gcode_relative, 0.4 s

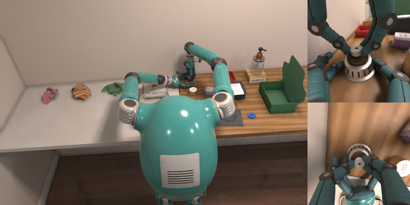R 649 -136 58, -1 -1 -100, -96 -29 1, 17, tips 0 -18 145, 12 17 146, -12 17 146. L 645 -130 19, 24 -92 -31, -97 -21 -14, 79, tips 0 41 146, 12 -69 147, -12 -40 147. Base. Camera -953 37 1216, 76 5 -65, 0 -100 -8

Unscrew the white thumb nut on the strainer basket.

T1 G91 G1 X0.6 Y0.0 Z-0.7 A-0.1 B-0.1 C-12.3 S25.8
T1 M100 (thumb) 0.0 -8.8 2.0
T1 M100 (index) 0.0 7.6 1.3
T1 M100 (middle) 0.0 7.3 1.2
T2 G91 G1 X0.0 Y0.0 Z0.0 A0.0 B0.0 C0.0 S63.4
